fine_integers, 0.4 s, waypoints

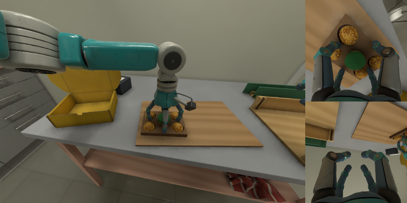R 489 -289 189, 63 44 -64, -4 84 54, 38, tips 0 -26 123, 25 0 123, 0 26 123, -26 0 123. L 436 67 47, -1 0 -100, -97 -25 1, 97, tips 0 56 125, 52 0 124, 0 -54 124, -51 0 125. Base. Head 17 35. Camera 160 26 320, 78 24 -58, 30 -96 0
48933,-28855,18884,2035,23680,7165,3810,0,-2588,12304,2539,0,12285,0,2561,12322,-2602,0,12321,43626,6719,4693,24786,-19268,-125,9662,0,5573,12516,5246,0,12442,0,-5429,12429,-5133,0,12454,0,0,0,3000,6191

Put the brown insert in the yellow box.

48848,-28858,18929,2036,23680,7164,3821,0,-2559,12260,2489,0,12219,0,2550,12355,-2555,0,12254,43602,6710,4771,24786,-19269,-125,11260,0,6480,12498,7236,0,11979,0,-6331,12435,-7121,0,11990,8,-1,3,2994,6191
